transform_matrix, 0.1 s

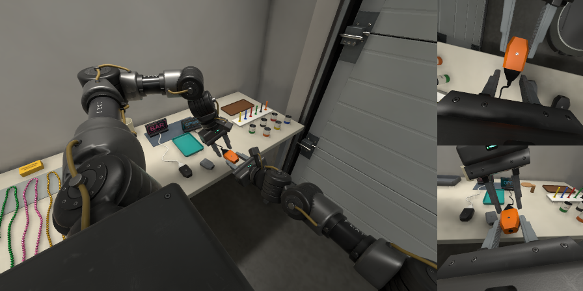R 429 410 891, 9 95 -31, 96 0 28, 39. L 429 471 892, 27 -24 -93, -96 0 -27, 42. Camera 101 68 1372, 45 60 -66, 80 -60 0
right matrix: -0.263 0.961 0.090 0.429 0.325 0.001 0.946 0.410 0.908 0.278 -0.313 0.891; gripper: 0.039
left matrix: -0.063 -0.962 0.266 0.429 -0.970 -0.004 -0.244 0.471 0.236 -0.274 -0.933 0.892; gripper: 0.042

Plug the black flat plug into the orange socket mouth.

right matrix: -0.263 0.961 0.090 0.429 0.325 0.000 0.946 0.410 0.908 0.278 -0.312 0.891; gripper: 0.029
left matrix: -0.063 -0.962 0.267 0.429 -0.970 -0.004 -0.244 0.468 0.236 -0.274 -0.932 0.893
